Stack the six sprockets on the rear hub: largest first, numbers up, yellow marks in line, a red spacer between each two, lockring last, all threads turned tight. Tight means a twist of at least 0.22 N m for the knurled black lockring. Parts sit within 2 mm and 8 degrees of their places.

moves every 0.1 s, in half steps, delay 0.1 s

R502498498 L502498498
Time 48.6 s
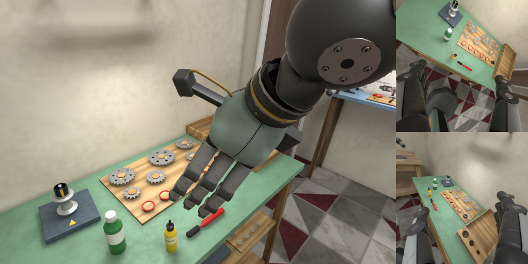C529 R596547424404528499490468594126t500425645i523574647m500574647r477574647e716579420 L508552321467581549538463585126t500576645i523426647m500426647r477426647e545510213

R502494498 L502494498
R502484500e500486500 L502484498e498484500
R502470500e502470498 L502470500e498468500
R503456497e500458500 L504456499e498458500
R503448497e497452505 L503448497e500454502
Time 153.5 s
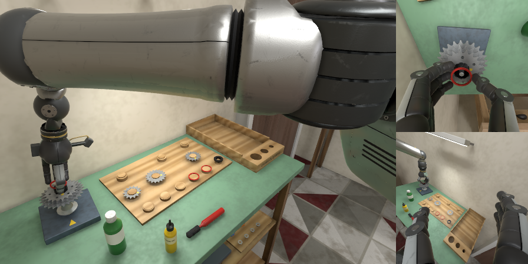C529 R590517437408528528519468593126t500425645i523574647m500574647r477574647e703549396 L404616378485599491558501418038t500528645i523476646m500472647r477476646e451515327

L506508501
L506508501
L504504499
L502502498
hold
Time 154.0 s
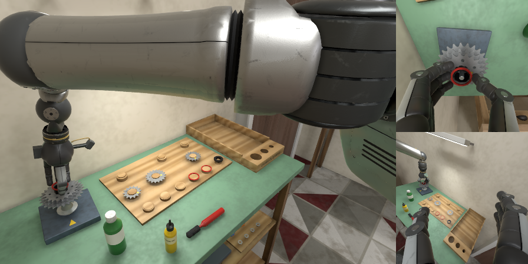C529 R590517437408528528519468593126t500425645i523574647m500574647r477574647e703549396 L405618378485599491558501418038t500528645i523476646m500472647r477476646e451516328

L502498498
L499496496502500500500
L499498494507500492500
L499500496511500485500
L499500496513500483500
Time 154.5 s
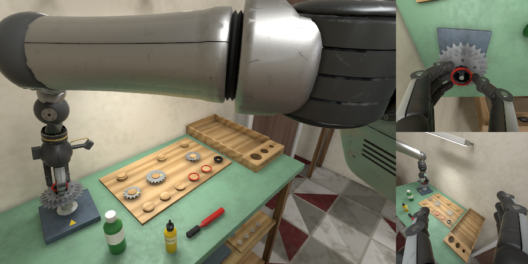C529 R590517437408528528519468593126t500425645i523574647m500574647r477574647e703549396 L404619378488599493558501418038t500528645i523476646m500472647r477476646e451516327

L499500496511500485500
L500500498508500490500
hold
L502498500502500498500
hold
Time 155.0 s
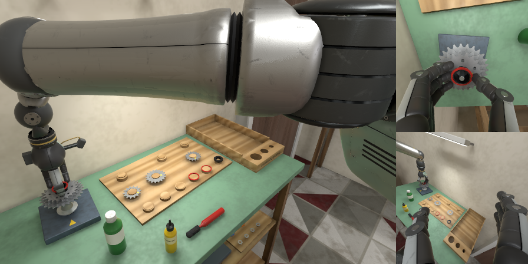C529 R590517437408528528519468593126t500425645i523574647m500574647r477574647e703549396 L404619378499600501558501418038t500528645i523476646m500472647r477476646e451518326

hold
hold
hold
hold
L504496499
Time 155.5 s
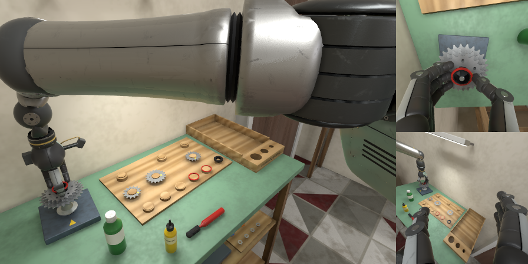C529 R590517437408528528519468593126t500425645i523574647m500574647r477574647e703549396 L404619378500600501558501418038t500528645i523476646m500472647r477476646e451518326

hold
hold
hold
L504500499
L504502499498500500500
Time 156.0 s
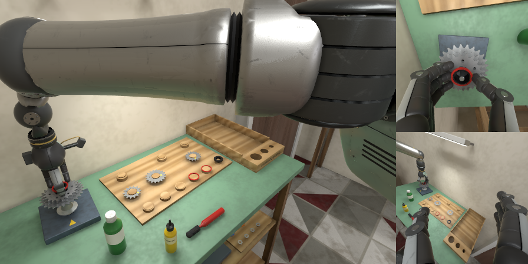C529 R590517437408528528519468593126t500425645i523574647m500574647r477574647e703549396 L404619378500600501558501418038t500528645i523476646m500472647r477476646e451518326

hold
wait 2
Lt500498500m500503500
Lt500501500m500501500
Li500499500m500499500r500499500
Lt500501500m500499500
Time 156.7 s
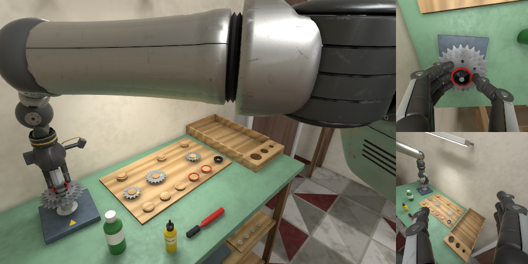C529 R590517437408528528519468593126t500425645i523574647m500574647r477574647e703549396 L404620378500600500558500418039t500528645i523476646m500472647r477476646e451518327

Lt500501500i500498500m500498500r500498500
Lt500502500i500498500m500498500r500498500
Lt500506500i500494500m500494500r500494500
Lt500507500i500493500m500493500r500493500
Lt500508500i500494500m500493500
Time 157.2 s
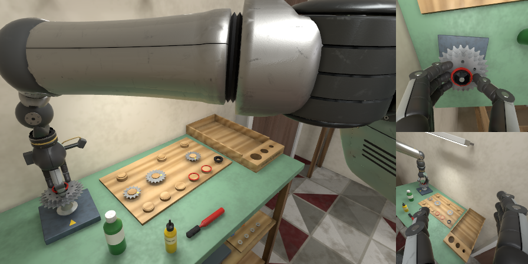C529 R590517437408528528519468593126t500425645i523574647m500574647r477574647e703549396 L405620378500600500558500418043t500530645i523473646m500470647r477473647e451518327

Lm500495500
Lt500505500m500496500
Lt500503500
Lt500501500m500499500
Lt500495500i500502500m500503500r500502500
Lt500489498i500504499m500506499r500505499
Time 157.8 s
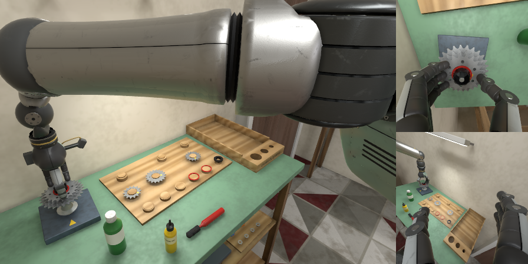C529 R590517437408528528519468593126t500425645i523574647m500574647r477574647e703549396 L405620378500600500558500418058t500538645i523468646m500463647r477467647e451518327

Lt500484497i500507499m500509499r500507499
Lm500508499
L502482500t500508502i500493501m500496501r500492501
L502454500t500516502i500487501m500490501r500487501
L518438506505490505500t500520502i500484501m500486501r500484501
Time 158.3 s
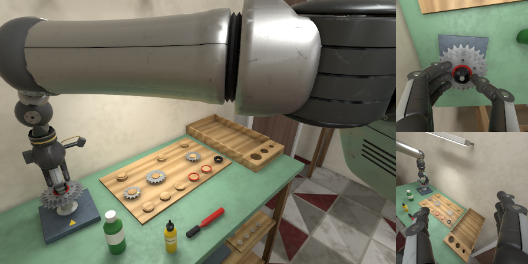C529 R590517437408528528519468593126t500425645i523574647m500574647r477574647e703549396 L404618378500600500558500418043t500529644i523470646m500468646r477469646e451518327

L541442522515470513500t500517500i500486500m500487500r500486500
L563456536523456520500t500513500i500489500m500489500r500489500
L577470547527452519500
L583484556530452516500
L586494559532452516500
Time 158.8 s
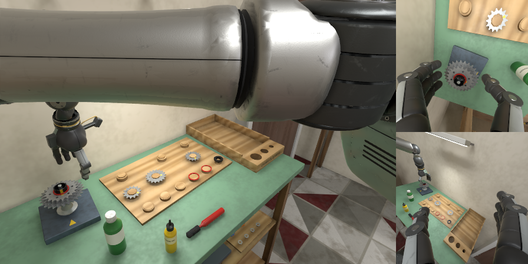C529 R590517436408528528519468593126t500425645i523574647m500574647r477574647e703549395 L418606387483597515579522443080t500549645i523452647m500452647r477452647e448514309

L579500553531458512500
L562502540526468507500i500499500
L549504530522474506500
L547506527521478504500
Re500500500 L538504525517486503500e502530510
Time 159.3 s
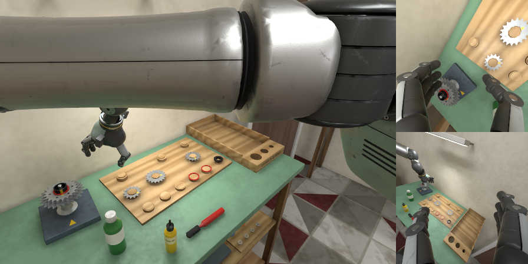C529 R590517437408528528519468593126t500425645i523574647m500574647r477574647e703549396 L435607399467590530589540479081t500550645i523451647m500451647r477451647e448516308

L526502517509492502500e503544505
L516504507506494501500e506548499
L509502502506494501500e507546492
L511500504504496501500e507548496
L516498509506496501500e510552500
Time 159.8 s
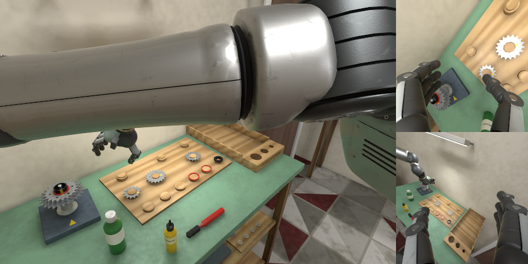C529 R590517437408528528519469593126t500425645i523574647m500574647r477574647e704549395 L440608403464587534590542490081t500550645i523451647m500451647r477451647e449525308

L514500507506494501500e512554499
L507502503504492501500e512550497
L509502502504494501500e512544499
L511502504507494503500e512540499
L511502506507494503500e513538501
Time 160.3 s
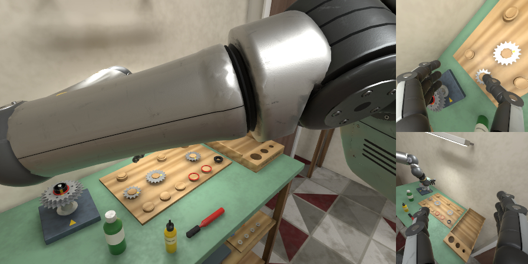C529 R590517437408528528519468593126t500425645i523574647m500574647r477574647e704549395 L443608405461585537590543496082t500550645i523451647m500451647r477451647e452538306

L511502506506494501500e513536503
L511500506504496501500e513534503
L513500505504496501500e513532505
L513502505506494501500e513532503
L528512517517486503500e527554500
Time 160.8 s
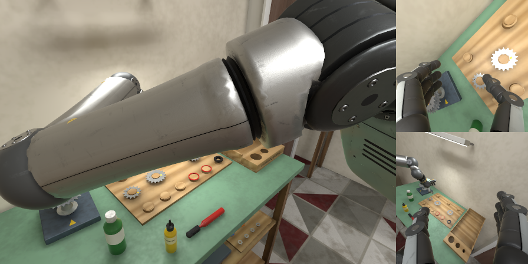C529 R590517437408528528519468593126t500425645i523574647m500574647r477574647e704549395 L445609407459582539590543503082t500550645i523451647m500451647r477451647e455547306

L555524537531474504500e542580497
L564534542535470503500e541572491
L554532531531474502500
L544532525529478502500
L540532524529482502500
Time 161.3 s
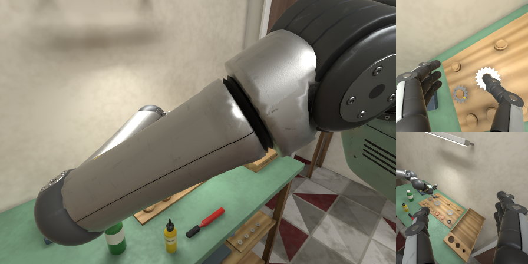C529 R590517437408528528519468593126t500425645i523574647m500574647r477574647e704549395 L457616415449572547586540531082t500550645i523451647m500451647r477451647e463561305

L530534518529484500500
L521538512529484500500
L516540509529484500500
L516538509527486500500
L514540507520490500500
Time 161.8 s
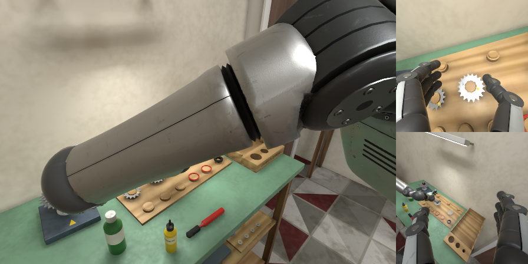C529 R590517437408528529519468593126t500425645i523574647m500574647r477574647e704549395 L464626420441560554579529553082t500550645i523451647m500451647r477451647e461557314

L507536503515494501500
L504524499508496500500e511512522
L502508500
hold
hold
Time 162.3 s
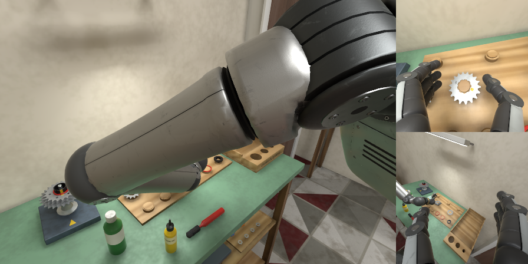C529 R590517437408528528519468593126t500425645i523574647m500574647r477574647e704549396 L466634422438554557576522561082t500550645i523451647m500451647r477451647e464561322

L502502498
L502524498502500500500
L502544498
L503538497502500500500
L502522498
L502510498
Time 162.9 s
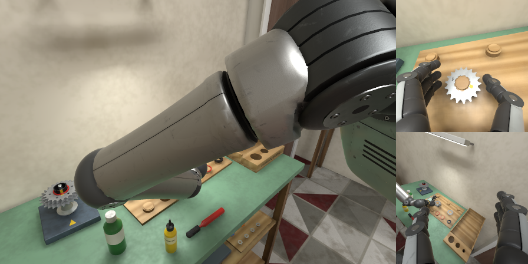C529 R590517437408528528519468593126t500425645i523574647m500574647r477574647e704549396 L466641422438553558576522561082t500550645i523451647m500451647r477451647e467564322

L502504498
hold
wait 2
Lt500496500i500503500m500503500r500503500
Lt500493500i500507500m500507500r500506500
Lt500490500i500510500m500510500r500510500
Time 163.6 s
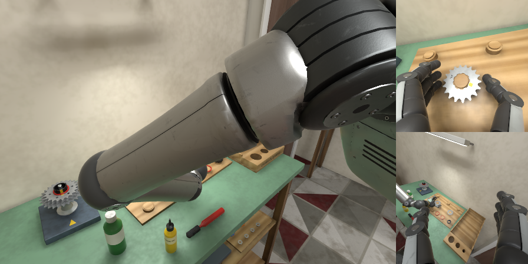C529 R590517437408528528519468593126t500425645i523574647m500574647r477574647e704549396 L467642422438553558576521561081t500550645i523451647m500452647r477452647e468565323

Lt500490500i500511500m500511500r500511500
Lt500504500i500511500m500511500r500499500
Lt500502500i500499500m500499500r500501500
Lt500499500i500497500m500497500r500502500
hold
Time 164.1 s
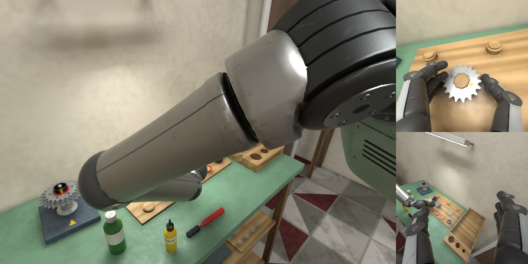C529 R590517437408528528519468593126t500425645i523574647m500574647r477574647e704549396 L467642421438553558576521561066t500547645i523463647m500463647r477456647e468565323

Lt500494500i500502500m500502500r500506500
hold
hold
Lr500506499
Lt500495499
L500496498
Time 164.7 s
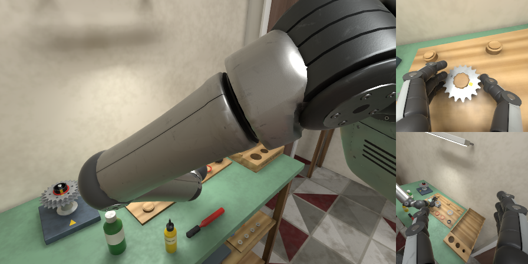C529 R590517437408528528519468593126t500425645i523574647m500574647r477574647e704549396 L467642422438553558576521561064t500545645i523463647m500464647r477457647e468565323

L500492498
L502486498
L502480500
L500476500
L500478498e493488504
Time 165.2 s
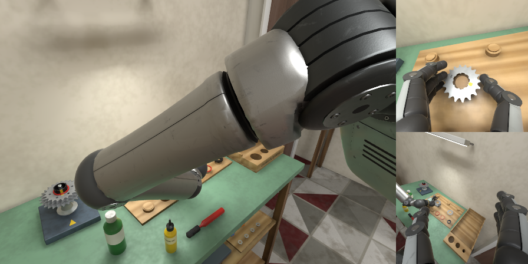C529 R590517437408528528519468593126t500425645i523574647m500574647r477574647e704549396 L467639422438553558576521561063t500544645i523463647m500464647r477457647e467564322

L502482498
L502488498
L502494498
hold
hold
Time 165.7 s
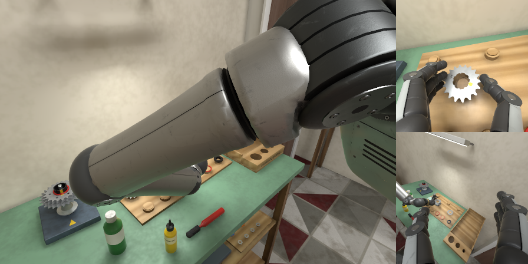C529 R590517437408528528519468593126t500425645i523574647m500574647r477574647e704549395 L467636422438553558576521561063t500544645i523463647m500464647r477456647e465562322

L495472495500516500500
L488444490498532498500
L471422478495538497500
L458416464495538497500
L441418453497538497500
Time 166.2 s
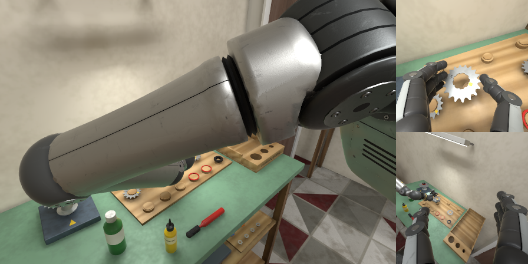C529 R590517437408528528519468593126t500425645i523574647m500574647r477574647e704549395 L462624419453555569588522543063t500544645i523463647m500464647r477457646e458551311

L433432447495538497500
L424446443493540497500
L420458439493540497500
L414466434495538497500
L412474433496538499500
